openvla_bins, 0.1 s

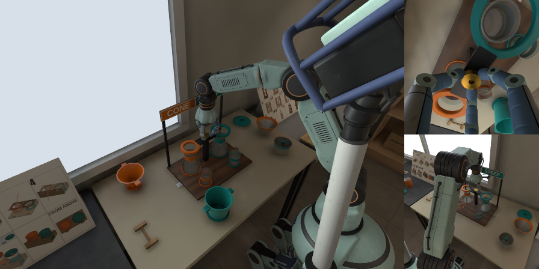R 18 1 1038, 0 77 64, 65 49 -59, 24, tips 0 -20 146, 17 10 146, -17 10 146. Base. Camera 841, 0 -77 -64

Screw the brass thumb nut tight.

128 128 128 128 146 143 16 128 128 128 128 128 128 128 128 128 128 128 128
